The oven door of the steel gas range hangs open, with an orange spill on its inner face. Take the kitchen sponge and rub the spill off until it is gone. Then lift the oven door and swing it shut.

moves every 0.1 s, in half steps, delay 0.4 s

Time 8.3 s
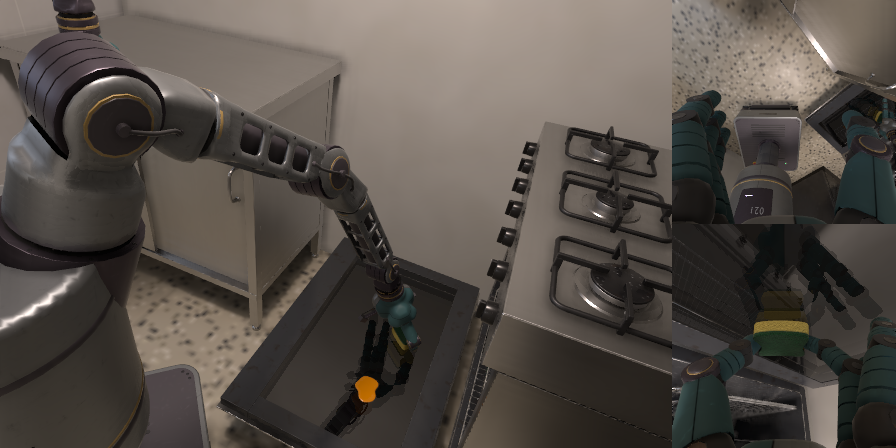C536 R580788504536592514467498594065t500447731i537646722m500541733r463647720e498614458 L361630521500600500594500533202t500620732i537383734m500383734r463383734e340471437

Rt500502500i500505496m500497500r500508495
Ri500504497m500497499r500512492
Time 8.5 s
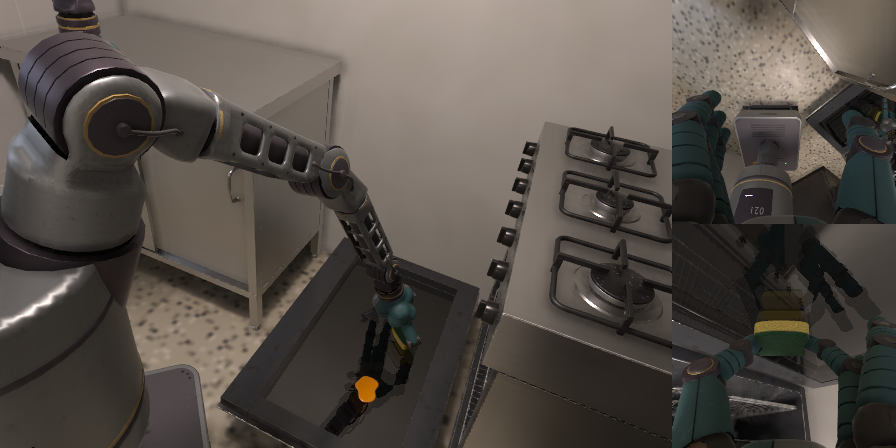C536 R580788504536592514467498594066t500447732i537644723m500542734r463641724e498614458 L361630521500600500594500533202t500620732i537383734m500383734r463383734e340471437

Ri500505496m500497499r500512492
Ri500506495r500511493
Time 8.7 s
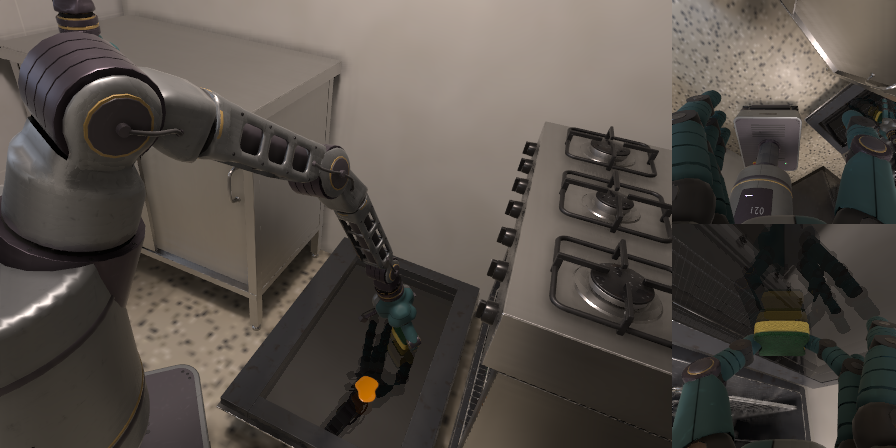C536 R580788504536592514467498594068t500447732i537644723m500543735r463635727e498614458 L361630521500600500594500533202t500620732i537383734m500383734r463383734e340471437

Ri500507495m500496499r500509494
Rt500502499i500506495r500506495
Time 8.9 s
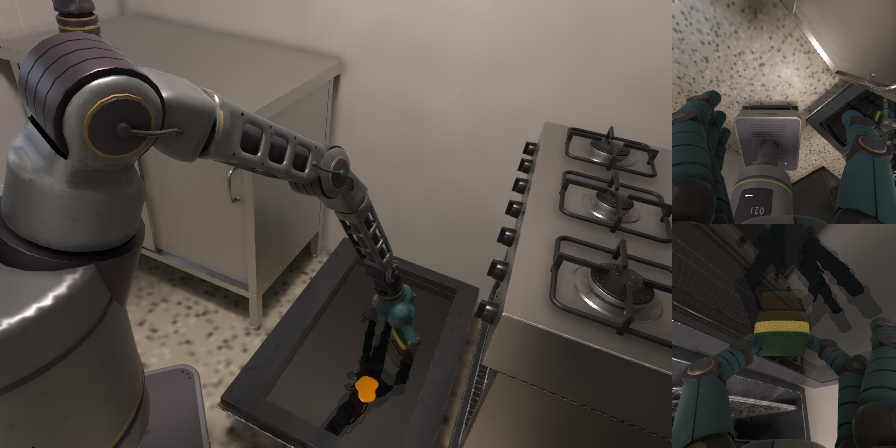C536 R580788504536592514467498594069t500446732i537647720m500544735r463639725e498614458 L361630521500600500594500533202t500620732i537383734m500383734r463383734e340471437

Ri500505496m500496499r500504496
R500484500i500504497r500504497
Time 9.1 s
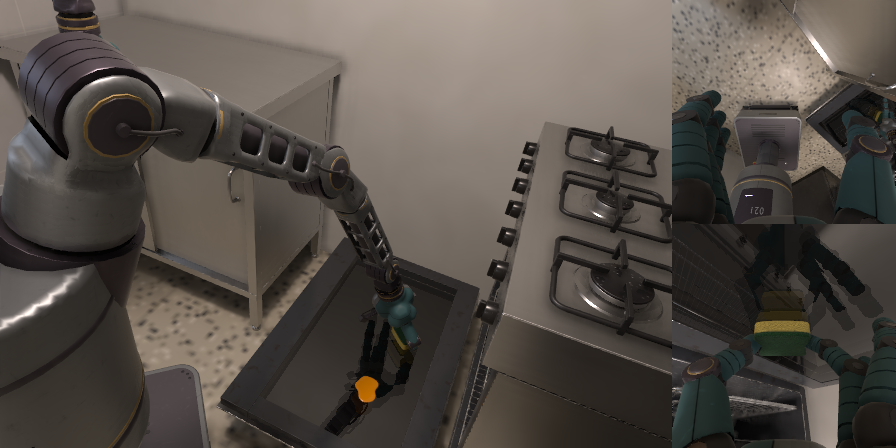C536 R580788504536592514467498594071t500446732i537650718m500546735r463649718e498614458 L361630521500600500594500533202t500620732i537383734m500383734r463383734e340471437

R501462498t500503500r500503497
R491442488500506500500i500502499r500502499
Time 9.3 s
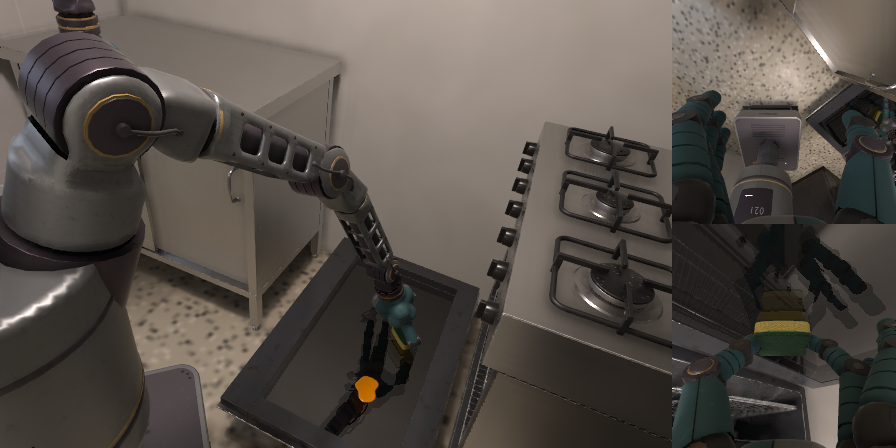C536 R580788504536592514467498594072t500446732i537655714m500546735r463655715e498614458 L361630521500600500594500533202t500620732i537383734m500383734r463383734e340471437

R477436468499516502500i500501499r500501499
R459450442499526502500i500502498r500501499
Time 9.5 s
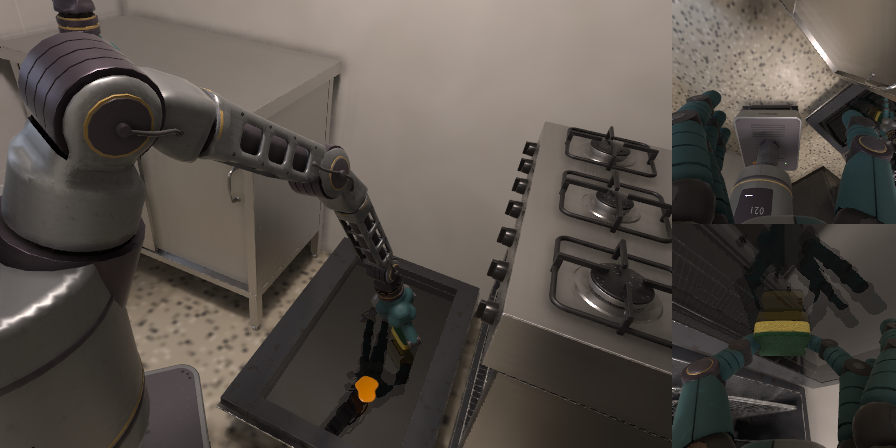C536 R580788504536592514467498594073t500445732i537657713m500546735r463656713e498614458 L361630521500600500594500533202t500620732i537383734m500383734r463383734e340471437

R449470424498534503500r500501499
R442486414496538502500
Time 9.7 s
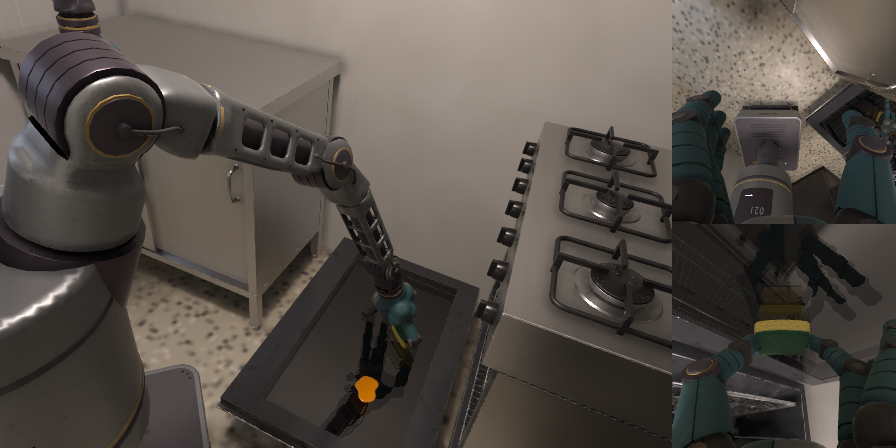C536 R580784504536592515467498594073t500445732i537660710m500547735r463659711e499610460 L361630521500600500594500533202t500620732i537383734m500383734r463383734e340471437

R441490411494540501500
R437490411494540501500
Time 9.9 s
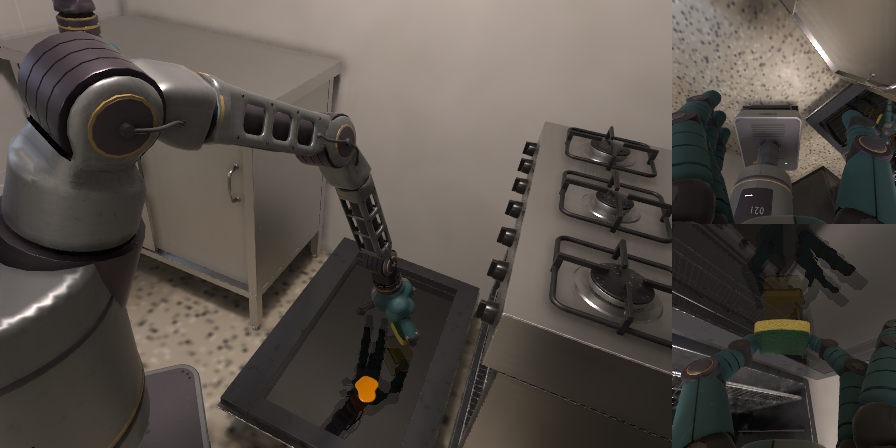C536 R578779502537592514471497596073t500445732i537660710m500547735r463661709e500600466 L361630521500600500594500533202t500620732i537383734m500383734r463383734e340471437

R439490412494540501500
R441490411494540501500
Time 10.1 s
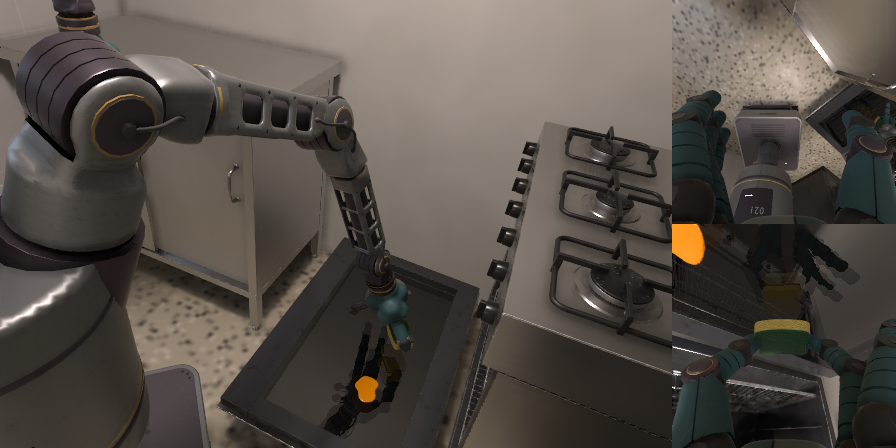C536 R571776492537592509486496599073t500445732i537658712m500547735r463658713e499593471 L361630521500600500594500533202t500620732i537383734m500383734r463383734e340471437

R441492411494540501500
R443494415494538501500
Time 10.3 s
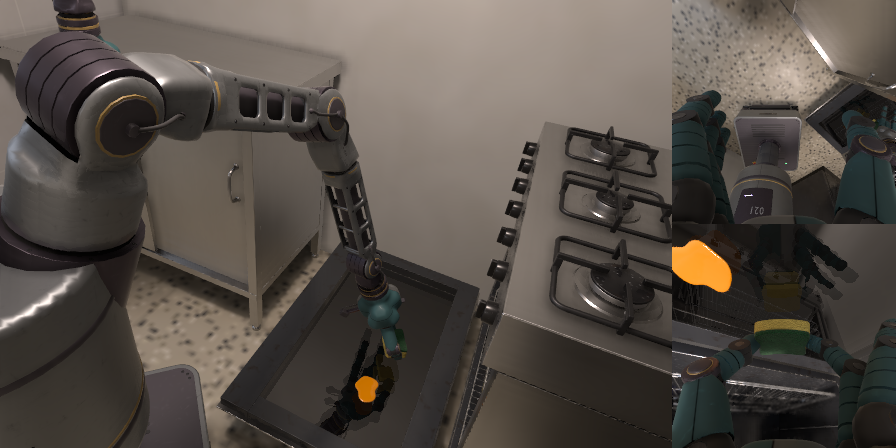C536 R564775483538593503500497600073t500445732i537658712m500547735r463660711e495590475 L361630521500600500594500533202t500620732i537383734m500383734r463383734e340471437

R446502422496534502500
R458518439496526502500
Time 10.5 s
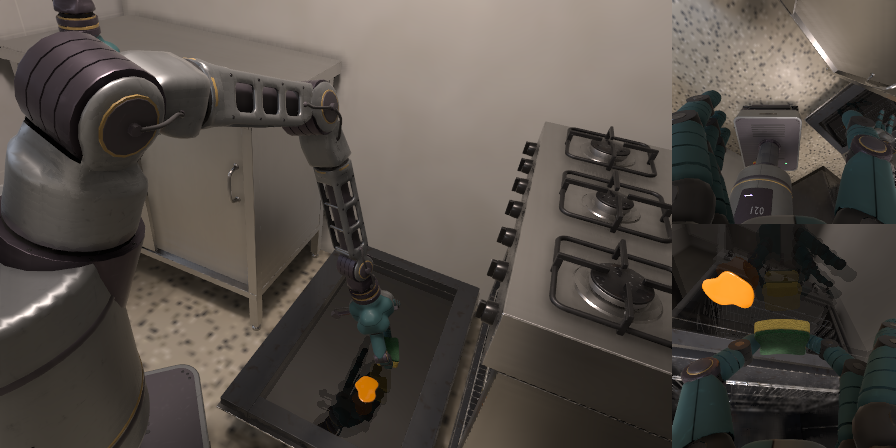C536 R558775474537593497514497599073t500445732i537658712m500547735r463660711e491588478 L361630521500600500594500533202t500620732i537383734m500383734r463383734e340471437

R473542462496516502500
R485558484497508500500
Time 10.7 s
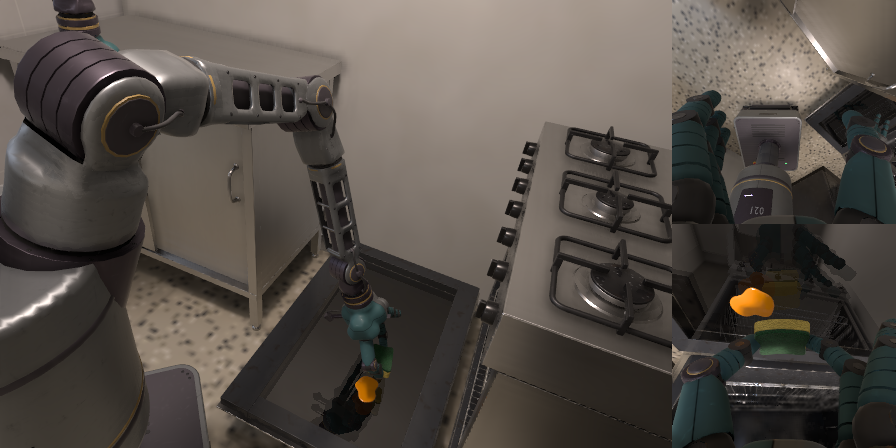C536 R554774467537593493525498597073t500445732i537658712m500547735r463660711e488587481 L361630521500600500594500533202t500620732i537383734m500383734r463383734e340471437

R491562496
R497546500
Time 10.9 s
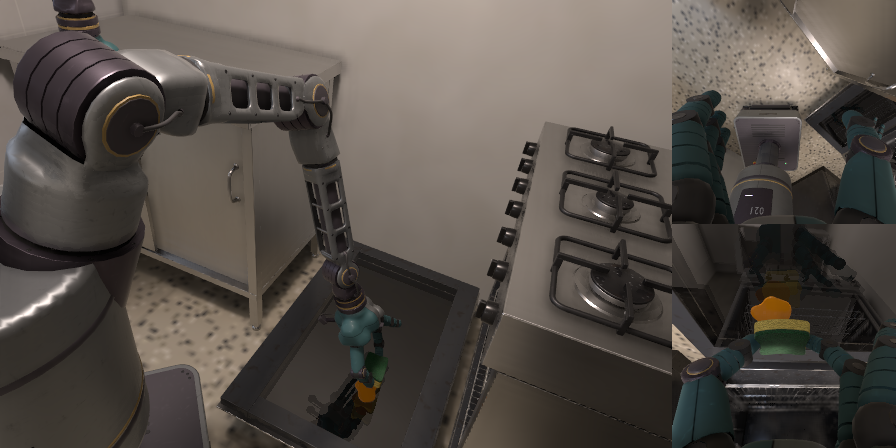C536 R547775457535593487539498592073t500445732i537658712m500547735r463660711e486587482 L361630521500600500594500533202t500620732i537383734m500383734r463383734e340471437

R499522502
hold
